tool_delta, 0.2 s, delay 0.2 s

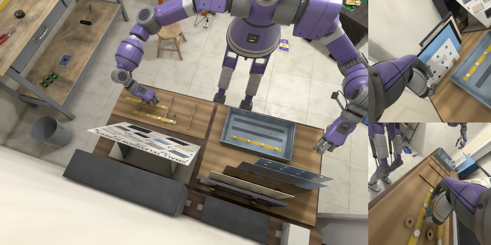R -241 975 518, 1 99 -13, 96 -5 -28, 14, tips 18 26 107, 17 67 107, 6 43 74, -10 40 66. L 485 837 234, -6 98 -20, 61 19 77, 30, tips 15 -25 124, 23 -70 126, 7 -70 125, -10 -40 67. Camera 1853, -6 92 38, 100 7 0

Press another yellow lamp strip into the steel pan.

R500500515500514501499t500500500i501499500m500500500r500501499 L500500500500500500501t500500500i500500499m500500500r500500500
